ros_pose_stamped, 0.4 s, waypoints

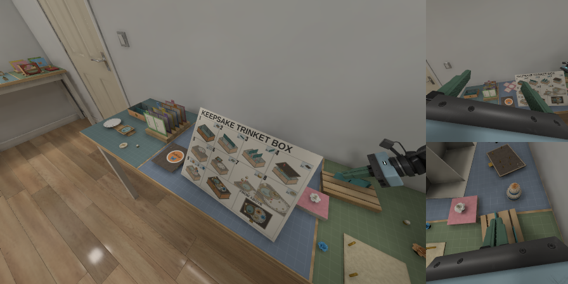R 547 -483 84, 27 63 -73, 92 -40 0, 2. L 338 432 551, 87 -48 -7, -47 -79 -39, 110. Base. Head 2 41. Camera 183 3 549, 75 3 -66, 4 -100 0
right_pose: {position: {x: 0.5468, y: -0.4826, z: 0.0838}, orientation: {x: -0.777, y: -0.512, z: -0.306, w: 0.201}}
right_gripper: {position: 0.0016}
left_pose: {position: {x: 0.3382, y: 0.4325, z: 0.5508}, orientation: {x: 0.656, y: -0.320, z: 0.682, w: 0.035}}
left_gripper: {position: 0.1100}
base: {forward: 0.0000, left: 0.0000, turn_left: 0.000}
head: {pan: 0.038, tilt: 0.721}

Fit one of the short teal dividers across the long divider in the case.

right_pose: {position: {x: 0.5784, y: -0.4570, z: 0.2264}, orientation: {x: -0.835, y: -0.409, z: -0.332, w: 0.158}}
right_gripper: {position: 0.0000}
base: {forward: 0.0001, left: 0.0001, turn_left: 0.000}
